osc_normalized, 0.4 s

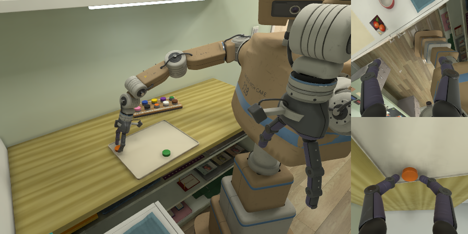R 613 -231 26, 36 10 -93, -25 97 0, 44, tips 0 -30 146, 0 30 147. L 225 343 369, 0 0 -100, 0 -100 0, 126, tips 0 75 146, 0 -74 147. Base. Camera 465 595 661, -13 -84 -52, -98 17 -3

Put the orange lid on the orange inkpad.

[-0.004, 0.002, -0.038, -0.004, -0.009, 0.000, 0.66, 0.000, 0.024, 0.000, 0.000, -0.021, -0.001, -0.004, 0.002, 0.000, 0.000, 0.000, 0.000, -1.00, 0.000, 0.000, 0.000, 0.000, 0.000, 0.000, 0.000, 0.000, 0.000]
